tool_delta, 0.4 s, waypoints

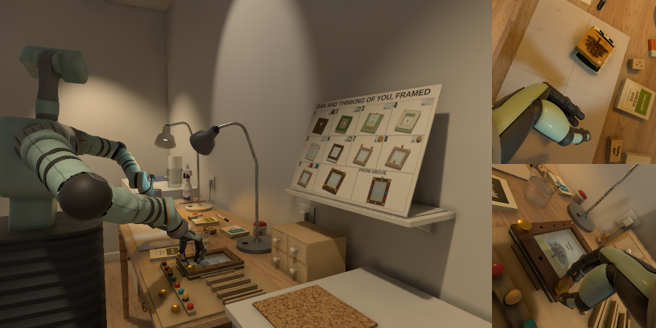R -171 382 924, 0 100 0, 72 0 69, 26, tips 9 19 104, 19 57 105, 3 58 105. L -357 332 1386, 88 42 23, 47 -85 -24, 13, tips 10 -16 105, 17 -43 105, 3 -42 105. Base. Camera 445, 0 9 100, 100 1 0

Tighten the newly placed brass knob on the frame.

R500499497500500458503t503499500i499503500m500501500 L500500500500500500499t500500500i500501500m500501500 B500500500
